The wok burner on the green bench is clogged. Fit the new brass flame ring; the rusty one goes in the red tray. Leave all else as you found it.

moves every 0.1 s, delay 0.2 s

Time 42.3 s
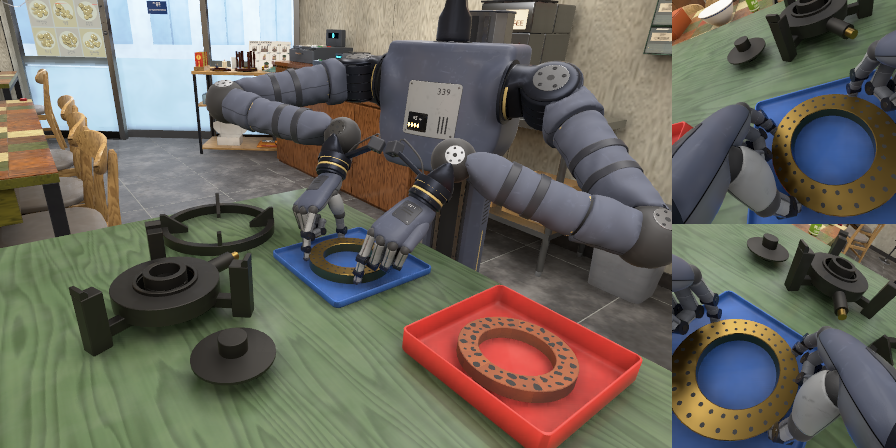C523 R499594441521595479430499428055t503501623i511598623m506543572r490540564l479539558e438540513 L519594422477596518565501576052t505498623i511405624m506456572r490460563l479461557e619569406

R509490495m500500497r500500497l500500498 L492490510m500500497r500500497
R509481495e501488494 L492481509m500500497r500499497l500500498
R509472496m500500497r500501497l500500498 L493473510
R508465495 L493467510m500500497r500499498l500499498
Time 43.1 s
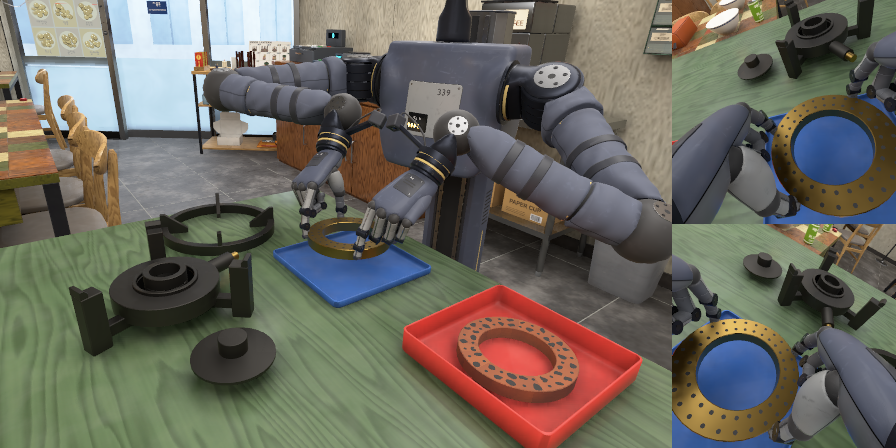C523 R498580440521596479430499429055t502501623i511598623m506544566r490541558l479540553e438532512 L518580422477596518564501577051t504496623i511404624m506456565r490459558l479460552e614565402

R477469476498498499500 L460471489501506501500m500499499r499499499l500499499
R471479472e497490510 L453481486501506502500
R469488470498498499500r500501499 L450489484501506502500
R468493469498498499500 L450494484501506502500
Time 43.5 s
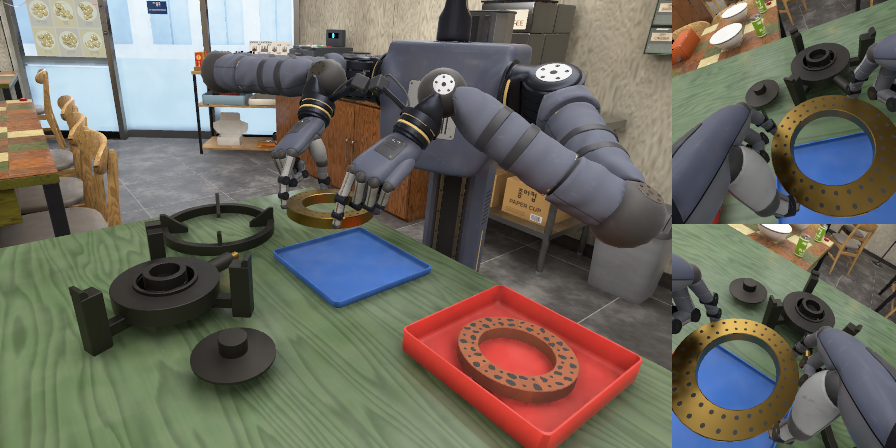C523 R488566435520596479429499430056t502501623i511598623m506544563r490542557l478541551e436523517 L507565416477596518565501576051t504496623i511404624m506456563r490458556l479460551e601557398

R469494469497498499500 L450496485500506502500
R469495470497498499500 L450497485500506503500e464491505
R469495469497498500500 L449497486501506503500e463488506
R470496469497498500500 L449497486501506503500
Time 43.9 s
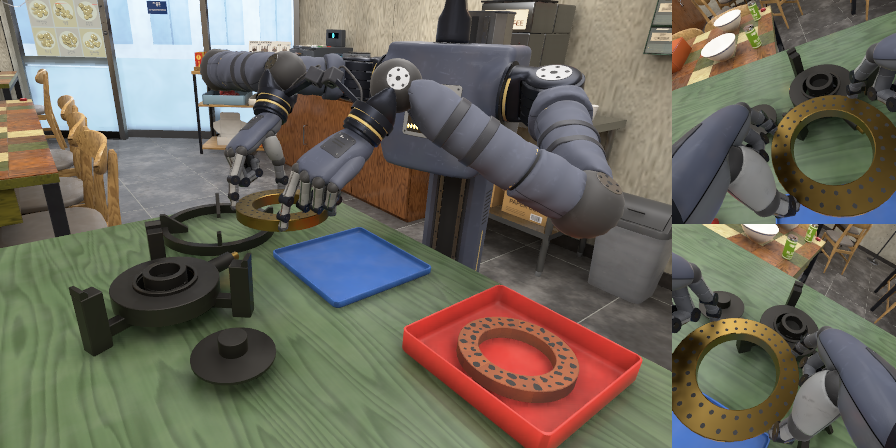C523 R469564424520596479427500432056t502501623i511598623m506545563r490542556l478541551e435523521 L488563405479596519567500574052t504496623i511404624m506455563r490458556l478459551e586554399

R470496469497499499500 L449497486500506503500
R471496469e505500487 L451497487500506502500
R474497470497498500500 L453498489500506502500
R478500473 L457501492
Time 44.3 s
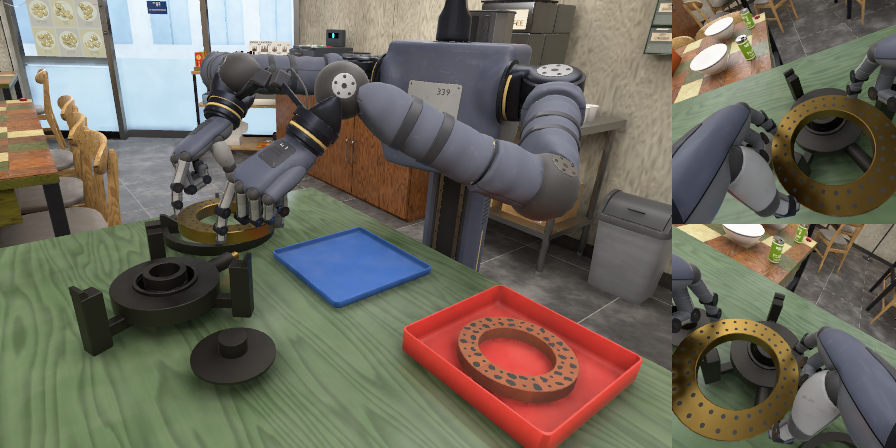C523 R450564414519596478425500434056t503501623i511598623m506545563r490542556l478541551e435524519 L469564394479596520570500572052t504496623i511404624m506455563r490458556l478459551e572548402

R483503475497498500500 L461503495500505503500
R490508480 L468508500
R497512484 L476512504
R505512488 L484514509
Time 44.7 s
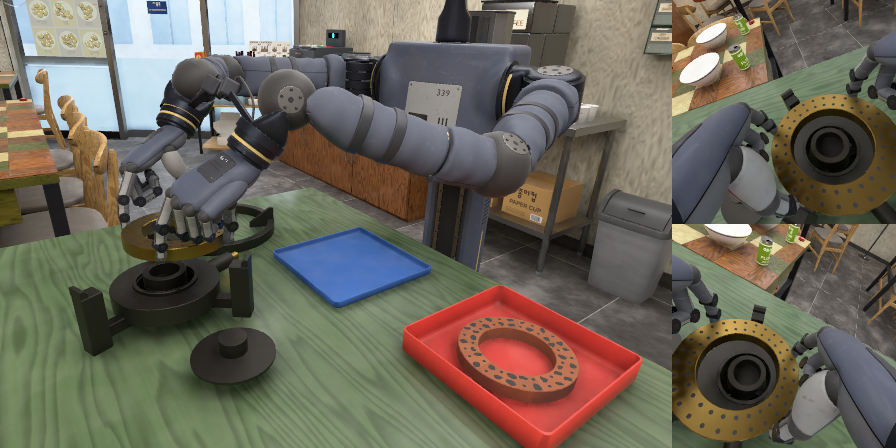C523 R435567406519596477423500436056t503501623i511598624m506545563r490542556l478541551e437526514 L453566386480596520572500570052t505496623i511404624m506455563r490458556l478459551e557543409

R511511491 L489512512
R513506492 L492508514501504502500
R513503493498497499500 L492503514
R513498493 L491499514
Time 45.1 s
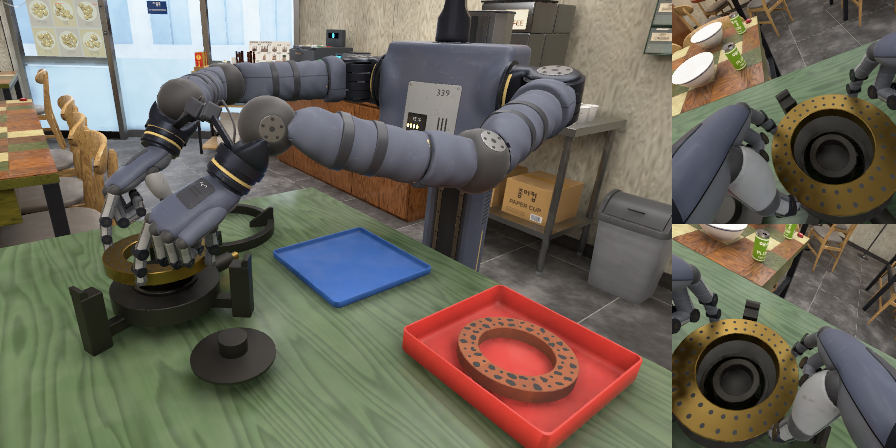C523 R431574403518596477423499436056t503501623i511598624m506545563r490542556l478541551e438530512 L449574383479596520572501570052t505496623i511404624m506455563r490458556l478459551e553544413

hold
hold
hold
R514498493e502496495 L493498515
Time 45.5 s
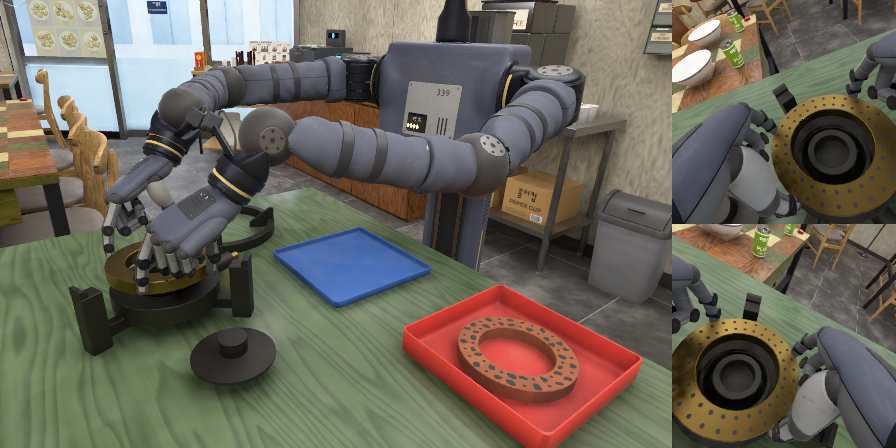C523 R431577403519596477423500436056t503501623i511598624m506545563r490542556l478541551e438531512 L449576383480596520572501569052t505496623i511404624m506455563r490458556l478459551e553545413

R515502494e502500496 L494503515
R515504494e502505496 L493506515
R514505493e502506497 L492506514
R513504493e502504496 L491505514
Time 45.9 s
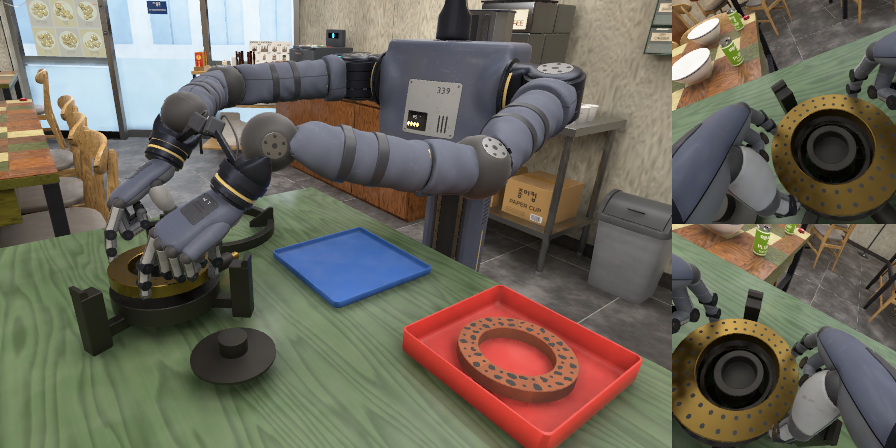C523 R431579404518596477423500436056t503501623i511598624m506545563r490542556l478541551e438531512 L449579384480596520572501569052t505496623i511404624m506455563r490458556l478459551e554546413

R512500492 L491502513
R513498492
hold
hold
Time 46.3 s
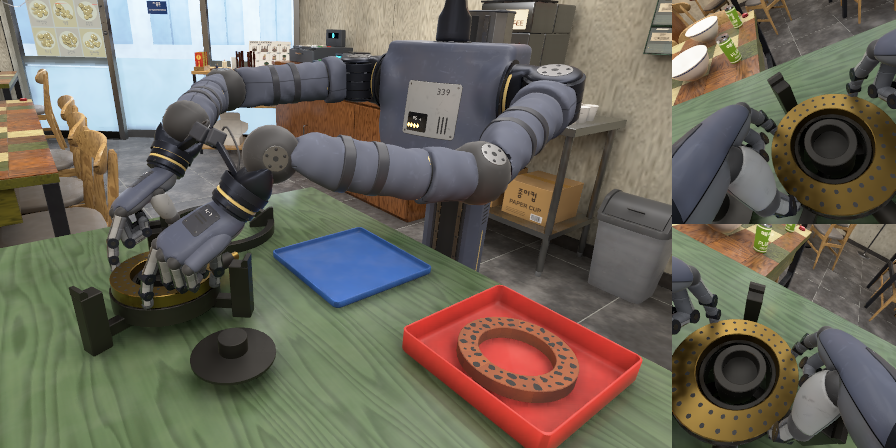C523 R431582404518596477423500436056t503501623i511598624m506545563r490542556l478541551e438533512 L450582384479596520572501569052t505496623i511404624m506455563r490458556l478459551e554548413

R509498496t512514502r500501500 L495497510t507492501i503512501r500499500
R505498500t512510502i504487502m500500502r500500502l500500501 L499497506t503497501i501504501
R502498503t511502502i504494502m500499507r500498506l500499503 L501497502t500501500i500499500r500501500
R499498505t509496502i503500502m500500508r500498505l500499505 L504497499t499503500i500498500r500501500
R497498506t508495501i503500502m500501507r500498507l500499504 L506497496t499504500i500497500
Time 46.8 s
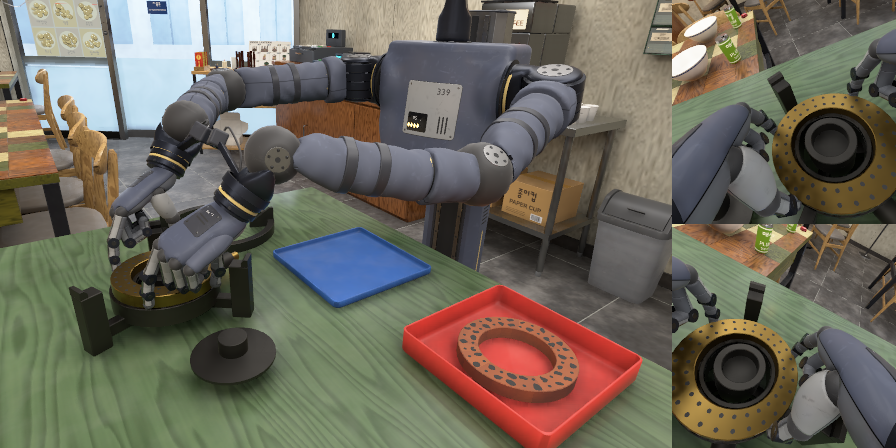C523 R431582404519595477424499435055t505501623i511597624m506545563r490543556l478541551e437533513 L450582384479596521573501569052t506496623i511404624m506455563r490457556l478459551e555549413

R496498506t506495500i502500501m500500506 L507498494t499505500i500496500
R495499505t503498499r500500504l500500502 L506500494t504507500i502499501m500501505r500500503l500500503
R496499504t500500499 L505499496t507508500i503502501m500501506r500501503l500501503
R499493503t499501500 L503492498t510508500i503504501m500500506r500501507l501502506
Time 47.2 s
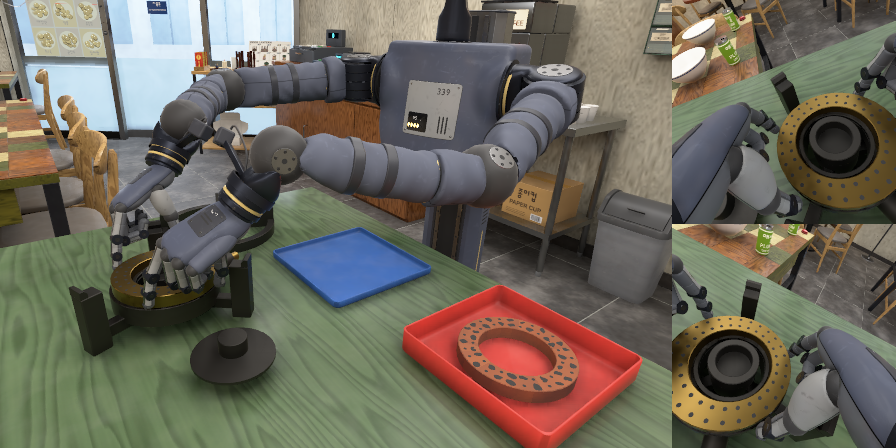C523 R430581407520595476425499434060t515496625i515597626m506544572r490540564l478540556e436533516 L452581382478595522574501567055t506497624i511400624m506455563r490458556l478459551e556549412

R500487502l501500501 L501482500t510507500m500500506l500501504
R500480501 L500472502t509506500m500501505r500500503l500500503e500484496
R500474500 L502465501500499501500t506505499i501500500m500501504r500500502l500500502
R500469501l500499501e499484500 L511463491500495503500t500499500r500500502
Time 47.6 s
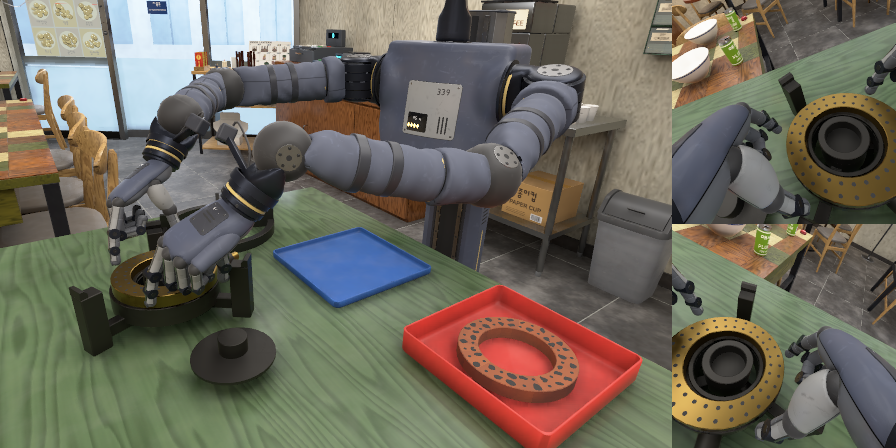C523 R429579408520595476425499434059t515496624i515597626m506544574r490540566l478540558e436532517 L453578380479595522574501567059t514503625i514403625m506456570r490460562l478461556e557547411

R499466503499501500500t500505500i500497500e499482502 L521467481500490505500t497495500i501505500m500500501r500500503l501501502
R495467510498503498500t500512500i500489500l500499501 L531480473500485506500t496486500i500513500
R490473517497505496500t500512500 L536496470501482507500t497487500i500513500
R487485522496507496500t499511500i499490500 L531511474501485507500t499488500i500506500e534517491
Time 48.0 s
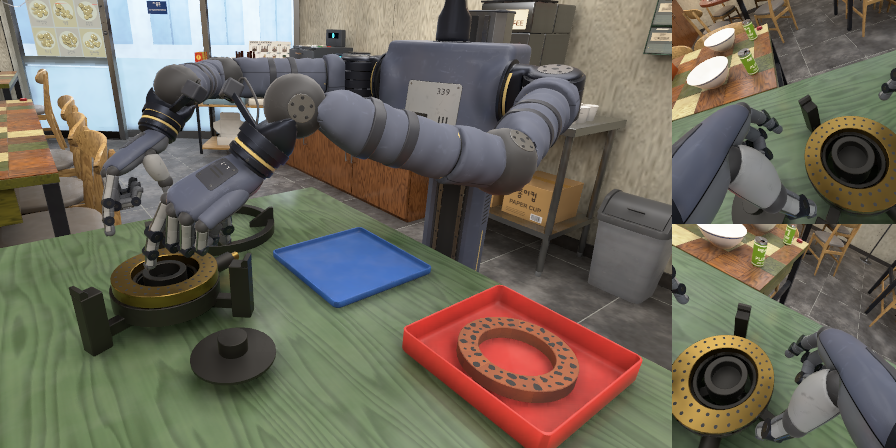C523 R428566409520595475425498434058t515497624i515596626m506544574r490540566l478539559e435526518 L457563377473594520569504573060t518505624i515404625m506457574r490460565l478461558e561542406

R487498523496507496500t499504500i499497500 L524523482500489505500t499494500i500505500e529519496
R489506519497505496500t500504500i500497500 L515527489500493503500t500499500i500501500e518517499
R492510514498504497500t500502500i500497500 L507526494t500494500i500508500m500500499r500500499
R495511508499502498500 L502520497500499500500t500497500i500502500m500500501r500501500
